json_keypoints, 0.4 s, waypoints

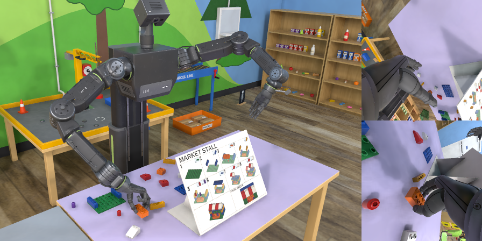R 452 -343 43, 42 -2 -91, 4 100 0, 26, tips 13 19 104, 20 58 105, 5 59 105, -8 34 49, -16 29 50. L 497 309 301, 2 -80 -60, 53 -50 69, 81, tips 13 10 103, 18 -89 104, 3 -90 105, -11 -90 102, -24 -88 86. Base. Camera 1355 -1003 865, -67 64 -37, 68 73 3
{"right": {"points": [400.9, -340.4, 152.1, 450.7, -366.1, 43.5, 452.7, -319.8, 43.3], "thumb": [12.9, 19.5, 104.1], "index": [20.2, 58.2, 105.1], "middle": [5.4, 58.6, 105.0], "ring": [-7.9, 33.7, 49.3], "little": [-15.9, 28.7, 50.4]}, "left": {"points": [494.2, 405.6, 372.8, 523.1, 284.3, 335.6, 470.1, 334.6, 266.4], "thumb": [12.6, 10.3, 103.3], "index": [17.7, -89.0, 104.3], "middle": [3.4, -89.5, 105.2], "ring": [-10.5, -90.1, 102.1], "little": [-23.6, -87.9, 85.7]}, "base": [0.0, 0.0, 0.000]}

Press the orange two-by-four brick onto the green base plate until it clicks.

{"right": {"points": [377.0, -335.3, 181.5, 419.0, -367.1, 72.6, 429.6, -337.9, 72.6], "thumb": [15.0, 40.5, 97.9], "index": [18.5, 47.0, 102.1], "middle": [4.8, 48.1, 101.6], "ring": [-8.1, 33.8, 49.7], "little": [-15.3, 28.7, 50.5]}, "left": {"points": [493.8, 405.5, 372.9, 522.6, 284.2, 335.8, 469.7, 334.5, 266.6], "index": [17.8, -89.0, 104.3], "middle": [3.4, -89.5, 105.3]}}
